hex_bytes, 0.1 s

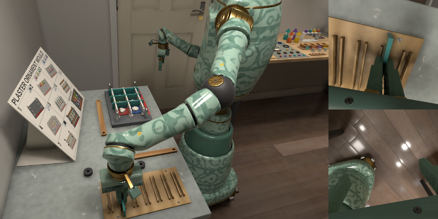R 39 688 1489, 0 100 0, 13 0 99, 110. L -72 640 434, 1 100 1, -95 1 -30, 5. Base. Camera 679, 5 58 82, 100 -8 0

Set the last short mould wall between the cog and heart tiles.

8008008008008008000007FF8007D1800800800FFF800800800
